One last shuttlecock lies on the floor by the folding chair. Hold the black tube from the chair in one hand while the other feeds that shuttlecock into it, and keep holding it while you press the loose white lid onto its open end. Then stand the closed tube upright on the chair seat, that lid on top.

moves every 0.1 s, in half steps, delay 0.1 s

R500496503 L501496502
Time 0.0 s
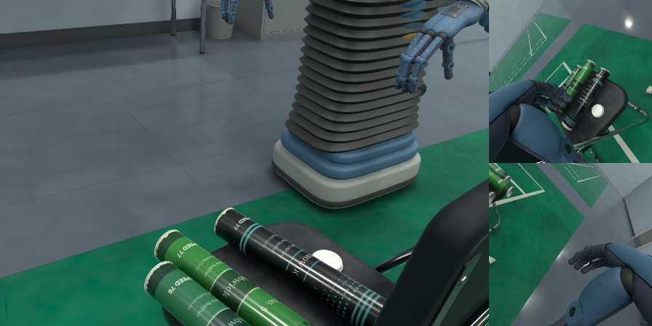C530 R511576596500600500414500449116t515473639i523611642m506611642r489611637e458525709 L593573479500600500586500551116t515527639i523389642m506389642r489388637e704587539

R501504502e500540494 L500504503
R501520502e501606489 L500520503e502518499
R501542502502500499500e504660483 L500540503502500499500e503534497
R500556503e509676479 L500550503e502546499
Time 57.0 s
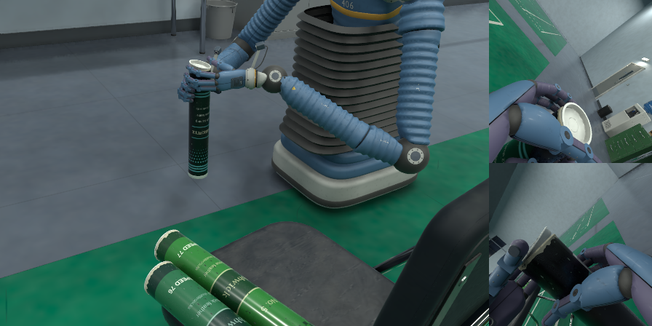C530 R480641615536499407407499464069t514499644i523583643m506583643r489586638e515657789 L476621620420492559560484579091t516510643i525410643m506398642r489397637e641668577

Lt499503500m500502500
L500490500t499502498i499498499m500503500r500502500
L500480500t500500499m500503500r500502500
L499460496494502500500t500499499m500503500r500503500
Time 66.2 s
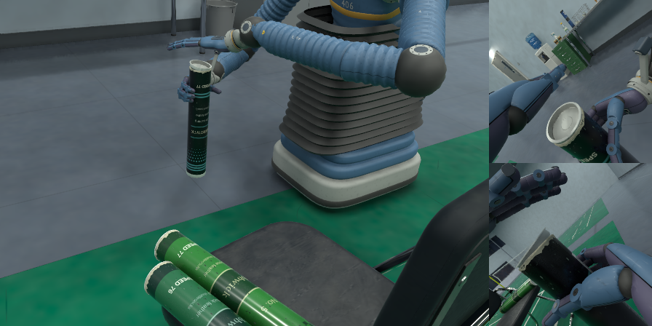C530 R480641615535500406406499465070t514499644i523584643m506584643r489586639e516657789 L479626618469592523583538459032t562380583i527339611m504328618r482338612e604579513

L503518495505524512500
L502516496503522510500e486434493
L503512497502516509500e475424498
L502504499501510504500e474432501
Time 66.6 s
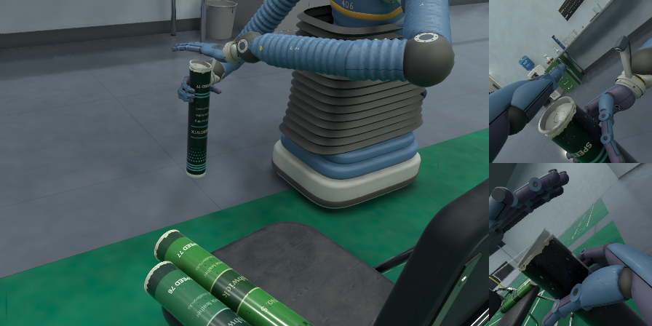C530 R480641615535500406406499465070t514499644i523584643m506584643r489586639e516657789 L479631618466589531570546446032t562380583i527339611m504328618r482338612e605570511

L502502499501506502500
L500498500500502500500
L503498503
hold
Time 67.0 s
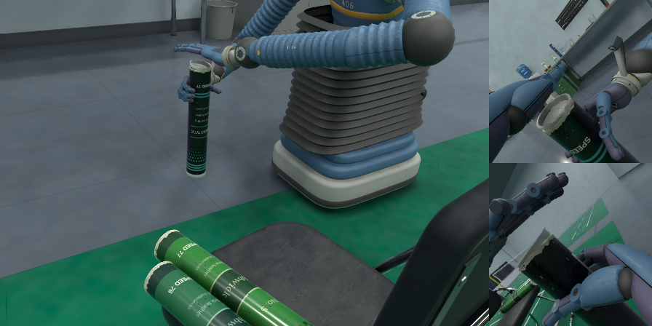C530 R480641615535500406406499465070t514499644i523584643m506584643r489586639e516657789 L479632617465587534566548443032t562380583i527339611m504328618r482338612e602561511

Rt502525503i499480497m500492499
Rt502531503i498477496m500490498r500494499 L503500503
Rt502532503 L501508504
Rt502532502i498476495 L501516504498500501500
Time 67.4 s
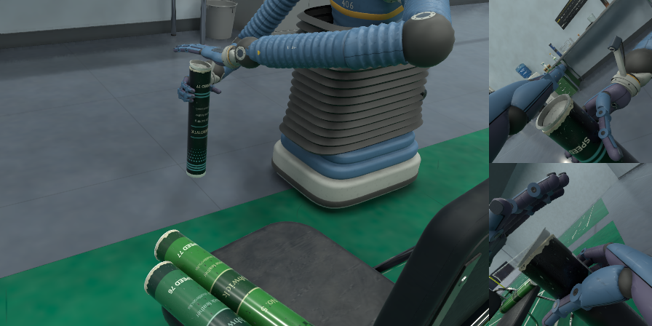C530 R480641615535500406406499465068t514500644i523584643m506583643r489586639e516657789 L479632617465588533567548443032t562380583i527339611m504328618r482338612e602561511

Rt502532502 L501520504
L501522504498500501500
L500518503
L500514503498500501500
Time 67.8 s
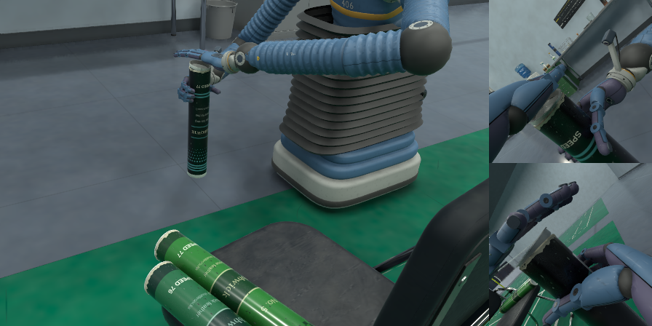C530 R480641615535500406406499465066t515503645i523584643m505584643r489586639e516657789 L479637618465588533566548442032t562380583i527339611m504328618r482338612e602567512

L500510503
L503510503
L501508502
L501506502
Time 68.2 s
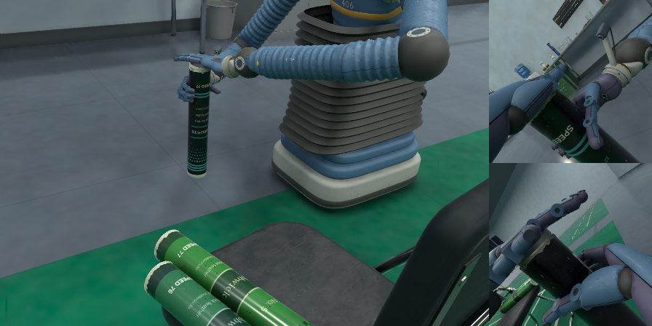C530 R480641615535500406406499465066t515503645i523584643m505584643r489586639e516657789 L479640618464588532566548442032t562380583i527339611m504328618r482337612e602570512

L501506502
L501504502
L501502502
hold
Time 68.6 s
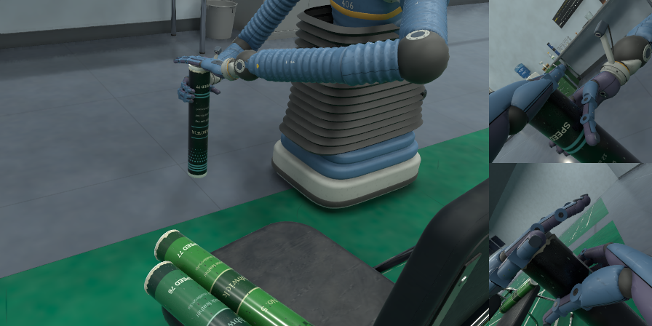C530 R480641615535500406406500465066t515503645i523584643m505584643r489586639e516657789 L479641618464588532566548442032t562380583i527339611m504328618r482337612e603571512

hold
L501502504
L501504504
L501508502
L501512502
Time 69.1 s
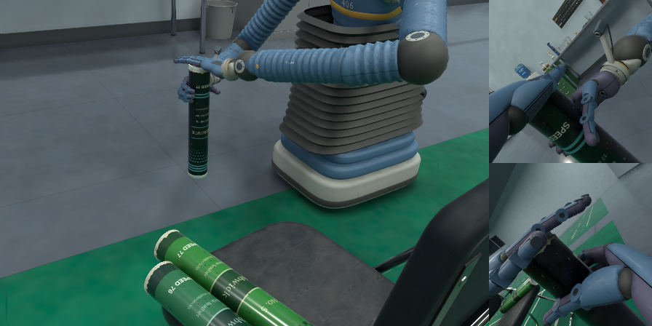C530 R480641615535500406406500465066t514503645i522584643m505584643r489586639e516657789 L479642618464588532566548442032t562380583i527339611m504328618r482337611e603572512

L503514503r500502502
L503514503
L503514503r500503503
L501514504r500503504
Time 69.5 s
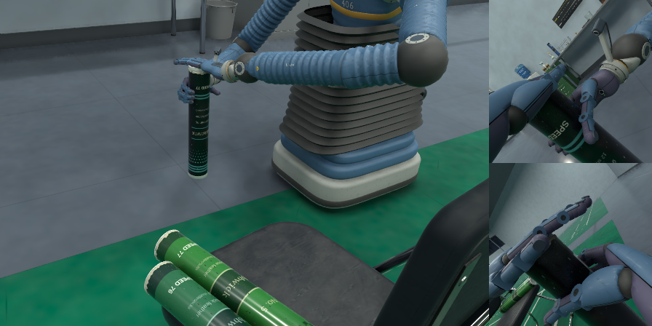C530 R480642615535500406406500465066t513503645i522584643m505584643r489587639e516657789 L479643618463587532565548442032t562380583i527339611m504328617r482336611e603573513

hold
hold
hold
L504510505
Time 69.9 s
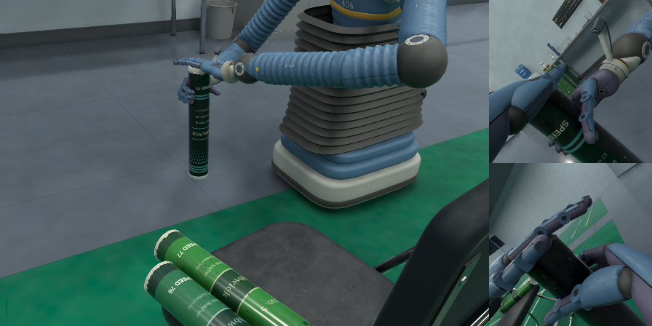C530 R480642615535499406406501465065t512504645i521584643m505584643r489587639e516657789 L478643618463587532565549442032t562380583i527339611m504327617r482336611e603574513

L504506505r499504505
L503504503
L501502504502500496500r500504505
L500502506r500504505
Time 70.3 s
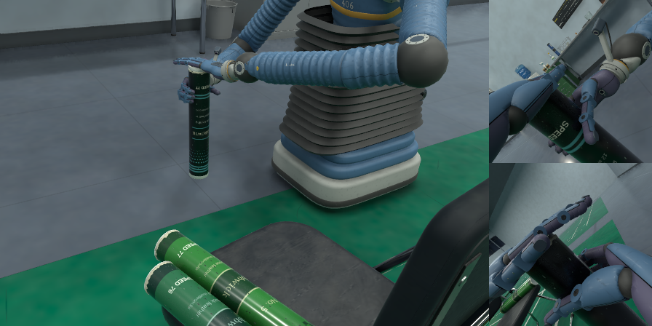C530 R480641615535499406406500465065t513504645i521584643m505584643r489586639e516657789 L478643618463587532565549442032t562380583i527339611m504328617r481336611e603573513

L498502504502500499500r500504505
L498504504503500500500
L497506505
L497506505r500502503
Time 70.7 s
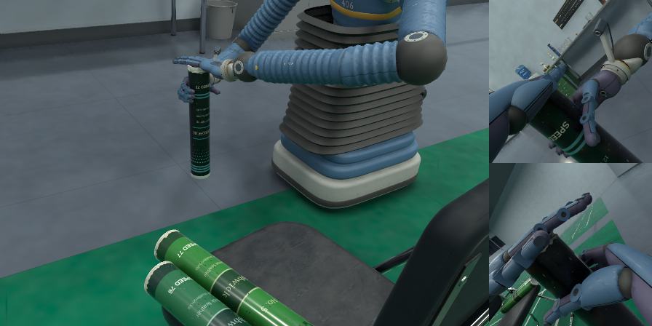C530 R480641615535499407407500465065t514504645i521584643m505584643r489586639e516657789 L478642618463587533565549442032t562380583i527339611m504328617r481338613e602572513

L498506504501498502500
L498506504r500502502
L500508503503500500500
L498506504r500501501
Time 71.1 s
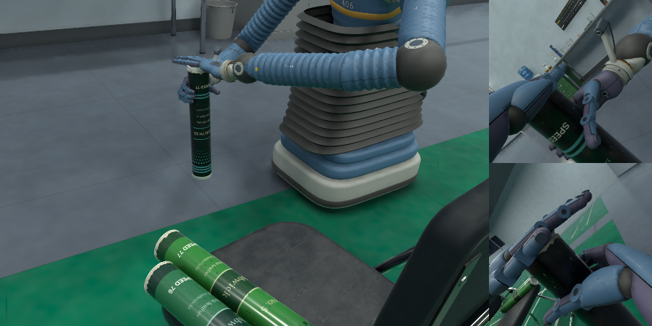C530 R480641615536499407407501464065t514504646i521584643m505584643r489586639e516657789 L477642619461586533564551443032t562380583i527339611m504328618r482337613e603576513

L498508504503500500500r500502501
R503494500 L498508504501500502500r500502501
L498506504501500502500
L498506504
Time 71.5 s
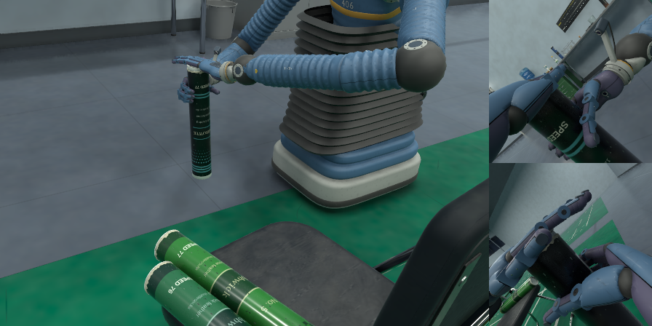C530 R479641615535499406406500465065t514504646i521585643m505584643r489586639e516657789 L476643619460585534563553443032t562380583i527339611m504328618r482339614e603577513

L498506504503500500500r500502502
L498506504
Lr499501502
hold
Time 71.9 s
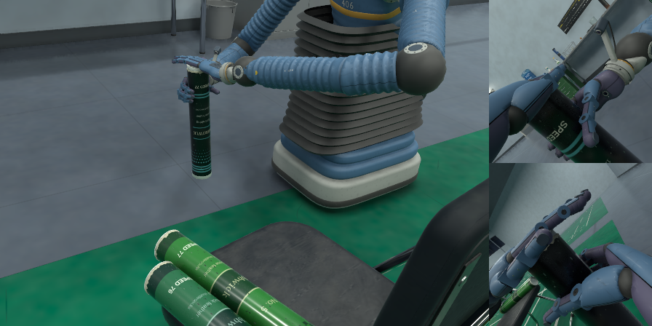C530 R479641615535499406406500465065t514504646i521585643m505584643r489586639e516657789 L476643619458584535562554444032t562380583i527339611m504328618r482341615e603579513

Lr499500500
Lr499498498
hold
hold
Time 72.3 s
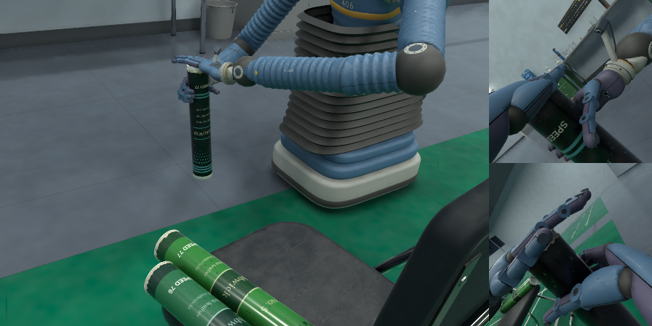C530 R479641615535499406406501465065t514504646i521585643m505584643r489586639e516657789 L476643619458584535562554444032t562380583i527339611m504328618r482339614e603579513

R503494500500498503500
R503494500500494503500
R503492500500490503500
R501494502500488503500 L503506503
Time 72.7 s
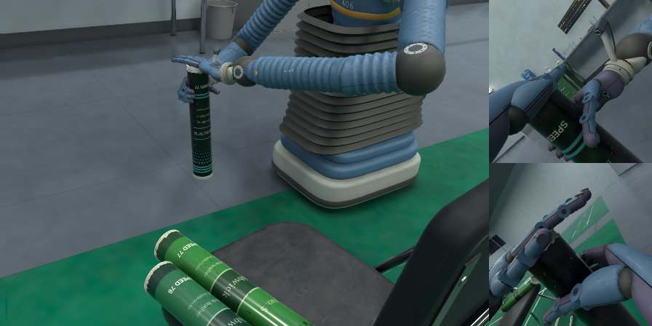C530 R479641615537499407407501463065t514504646i521585643m505584643r489586639e513655790 L476643619458584535562554444032t562380583i527339611m504328618r481337611e603579513

R501494502498486504500
R501494502498484504500 L503506503r501501501
R501492502500484503500t501530501i501475496m500489498 L503504503
R501494504500484503500 L503504503502500499500
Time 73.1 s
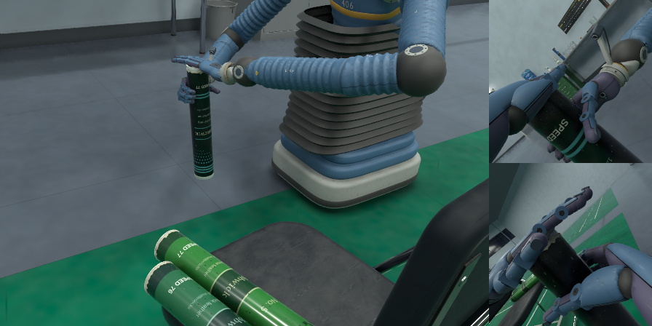C530 R480641615546499411411500454065t515505646i521585643m505584643r489586638e502646792 L476643619458584534563554444032t562380583i527339611m504328618r481337612e604579513

R501494504500484503500 L504506505
R500494503500484503500 L504504505r501500500
R501494502498484504500 L503502503
R500494503498484504500
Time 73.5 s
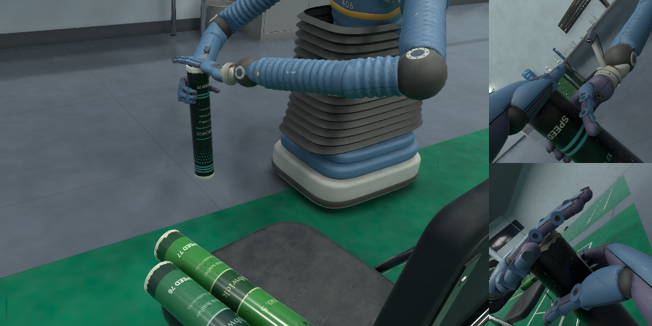C530 R480641616555498417417500445064t515505646i522585643m505584644r489586638e489634793 L476643619458584534563554444032t562380583i527339611m504328618r481337612e605581514

R501494502500484503500 L504504502
R500494503500484503500
R500494503498486504500
R500496503498486504500 L503502503
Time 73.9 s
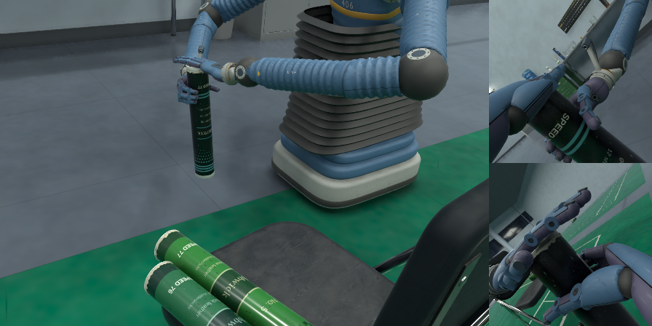C530 R480641617564498423423501436064t515505646i522585643m505584644r489586638e478621791 L477643619458584534563554444032t562380583i527339611m504328618r482337612e606581513

R500496503498488501500t499529500
R501494502500492503500 L504502502
hold
R501494502 Lr499500501
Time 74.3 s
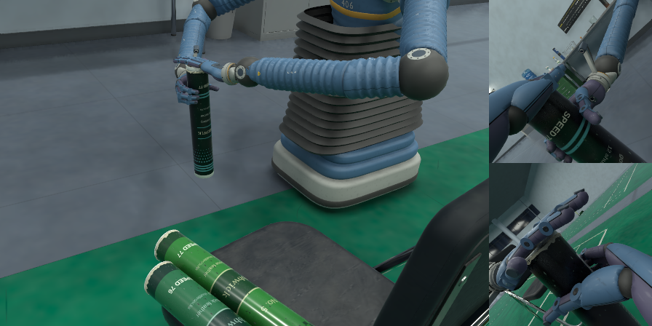C530 R480641617570498429429501430066t515504645i522585643m505584644r489586638e472614789 L477643619458584534563554444032t562380583i527339611m504328618r482337612e606581513

hold
Lr499501501
Lr500501501
R500494500497500503500 L501504502r500502502
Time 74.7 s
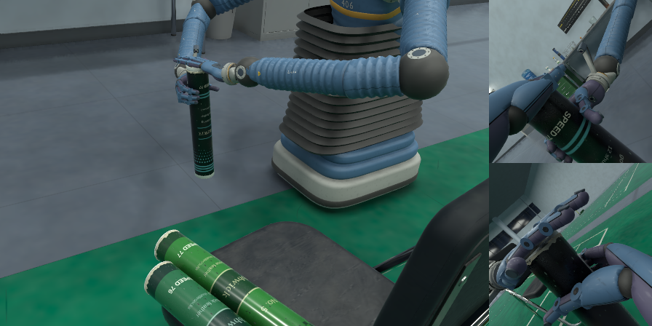C530 R480641617570499429429501430066t514503645i522585643m505584644r489587638e472613788 L477643619458584534562554444032t562380583i527339611m504328618r482335610e606581513

L501506502
L503510503r499502502
L504514502r499501500
L503516500r499502501
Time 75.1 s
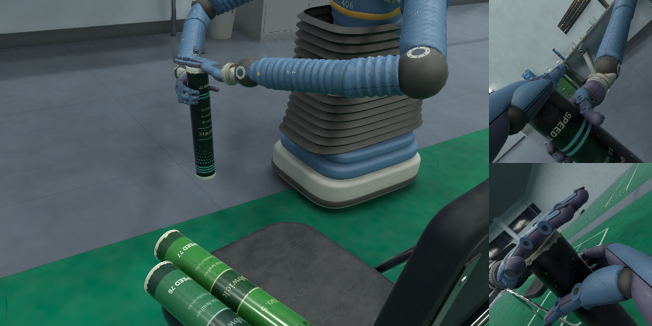C530 R480641617571498429429501429066t513503645i522585643m505584644r489587639e472614788 L477643619458584534562554443032t562380583i527339611m504328618r482337612e605581513

L503518500r499501500
L504520502r500502501
Rt504535502i499475495m501487496r501494498 L504520502r499501499
L504520502r500501499
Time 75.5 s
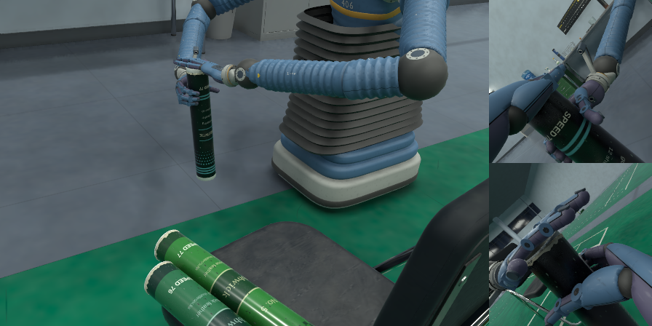C530 R480642617571498429429501429066t511503645i522585643m504584644r488587639e472614788 L477644619457584534562554443032t562380583i527339611m504328618r481337612e605582514

Lr499499496
Rt504532500
Lr499498495
Lr500499497
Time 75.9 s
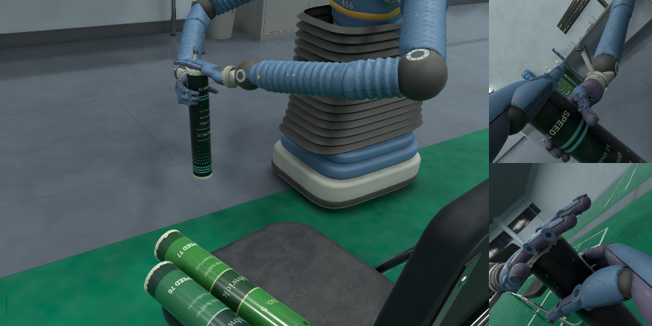C530 R480642618570498429429501430060t510509647i521585642m505583643r489586637e472614788 L477645619458584534562554443032t562380583i527339611m504328617r481336609e606582514

Lr501500500
Lr501502502
Lr500501502
Lr500501502
L501508502i500501501r500501502
L501504502r500501503
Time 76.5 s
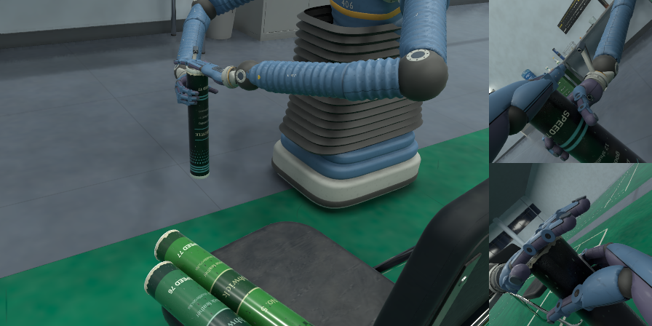C530 R480642618570498429429500430060t510509647i521585642m505583643r489587637e472614789 L477645619458584534562554444032t562380583i527339611m504327617r481335608e606582514

L501494502r500501502
L501486502r500501502
L500476503
Rt502531499 L500466503r500502502
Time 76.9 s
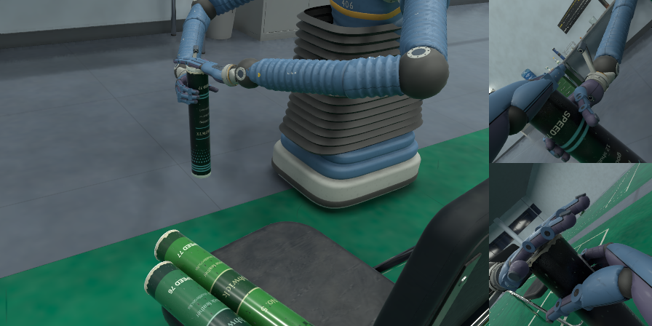C530 R480641617570498429429500430060t512509647i521585642m505583643r489586637e472614788 L477643619458584534563554444031t562380583i527340611m504328617r481336611e606580513

L501454502i500499500r500501501
L500450500
L500460500
L500472500
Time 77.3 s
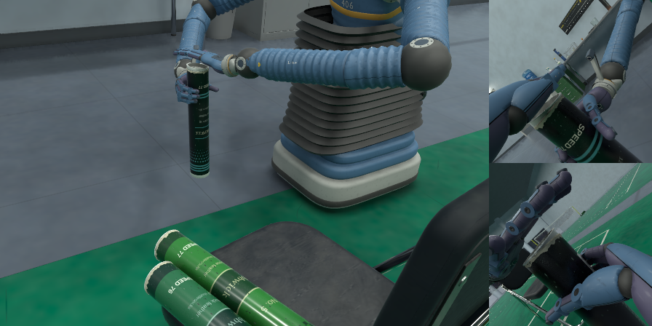C530 R480641617570498429429499430062t512507646i522585642m506583643r489587637e472614788 L477635619459584535563554444032t562380583i527338611m504328618r481338612e605574512

L501484502
hold
hold
hold
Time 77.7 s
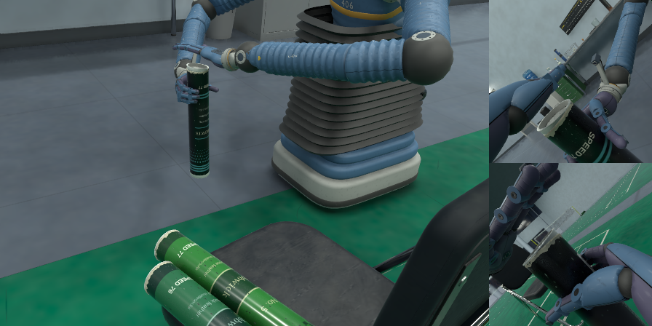C530 R480641617570498429429499430063t512506646i522585642m506583643r489587637e472614788 L477632619459584535563554444032t562380583i527339611m504328618r481338612e605571512

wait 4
Rt501526501i500479497m500491497r500495500
Rt501521501i500482497m500492497r500496500
Rt501517501i500484498m500493498
Rt501514501i499485498m500493498r500497500
Rt501513501i499486498m500494498
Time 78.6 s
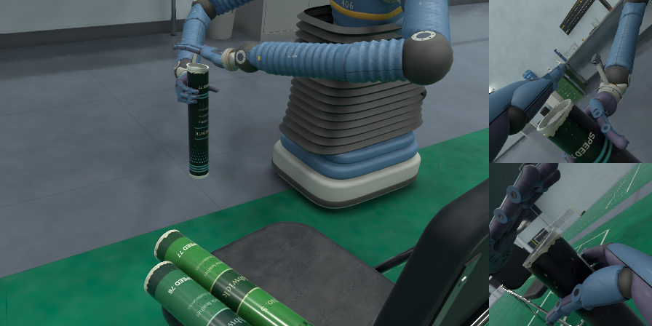C530 R480641617570498429429499430064t511506645i522586642m506584643r490587638e472614788 L477632619459584535563554444032t562380583i527339611m504328618r481338612e605571512

Rt502512501i500487498
Rt502512501m500495498r500498499 L503496503
Rt502512501i500488499
hold
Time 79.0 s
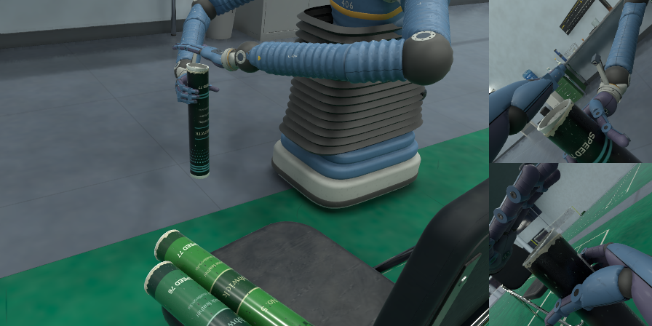C530 R480641617570498429429499430067t511503645i522586642m506584643r490588638e472614788 L477632619459584535563554444032t562380583i527339611m504328618r481338612e605572512

Rt501513502i499489499m500495499r500498500
Rt501518502i499487498
R503496500500502500500t501524502i499483498m500493498r500497500 L500498503500498500500
R503496500500506500500t501524502m500492498 L500498503501494502500
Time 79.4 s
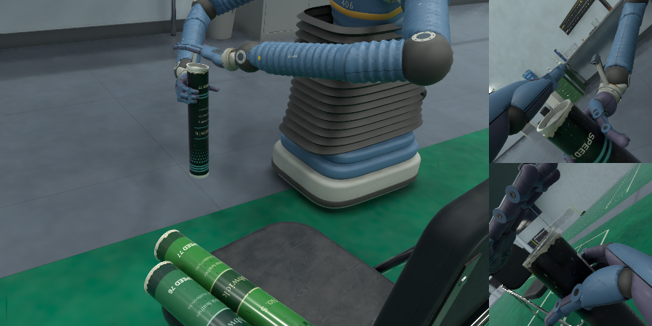C530 R480641617570498429429499430068t512503644i522586642m506585643r490588637e472614788 L477632619459584535563554444032t562380583i527339611m504328618r481338612e605572512

R502498499500508500500i499481498m500491498 L501500504500488503500
R502496499498512501500t502522502 L498500504500484503500
R504496499498514501500 L495498504501480504500
R504496499498514501500 L497498505502478506500
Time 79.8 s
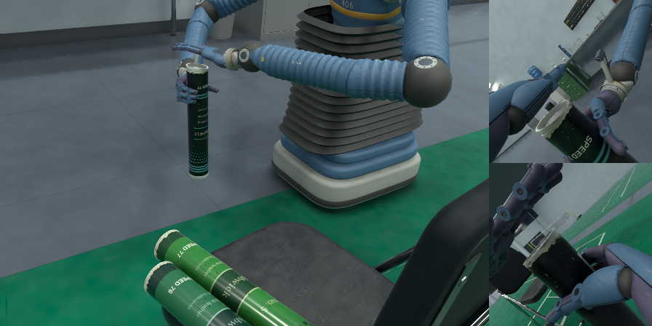C530 R480641617566498425425499434065t511505645i522586642m506585643r490588637e476619790 L476632619456584532567554449032t562380583i527339611m504328618r481338612e610589514

R503496497498516501500 L498500504501478504500
R503496497500516500500 L497500503501478504500
R504496499500516500500 L497498505500478506500e511578538
R502496499498516501500 L497500505500478506500
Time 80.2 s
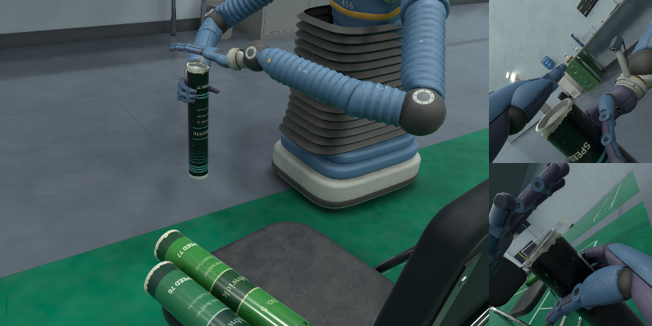C530 R480641616557499418418498443065t511506645i522587642m506585643r490588637e486631792 L475633620449582525572557461032t562380583i527339611m504328618r481338612e615610521

R504498499498514501500 L495500504501478504500
R503498497498514501500 L497500505501480504500
R503496497498516501500 L495498507500480506500
R504496499498516501500 L495500507500478506500
